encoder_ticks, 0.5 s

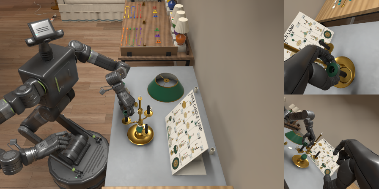R joints 99 112 -91 113 161 -58 -77, 329 -371 343, 35 54 -77, 42 64 64, 37, tips 15 11 113, 15 83 114, 6 44 74, -10 40 66, -21 39 59. L joints 62 20 -56 114 39 -95 47, 458 2 207, -1 -2 -100, -92 40 0, 28, tips 16 -24 124, 24 -67 125, 6 -67 125, -10 -43 56, -22 -42 51. Torso joints 259. Base. Camera 843 -809 1197, -24 69 -69, 94 33 0
3172,3319,1010,3331,3885,1388,1171,37,15,11,113,15,83,114,6,44,74,-10,40,66,-21,39,59,2748,2279,1409,3348,2488,971,2578,28,16,-24,124,24,-67,125,6,-67,125,-10,-43,56,-22,-42,51,259,0,0,2048

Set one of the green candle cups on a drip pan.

3172,3319,1010,3331,3885,1388,1171,37,15,11,113,15,83,114,6,44,74,-10,40,66,-21,39,59,2737,2282,1403,3347,2477,983,2577,13,16,-40,120,23,-58,123,6,-60,122,-11,-44,55,-21,-42,51,259,0,0,2048
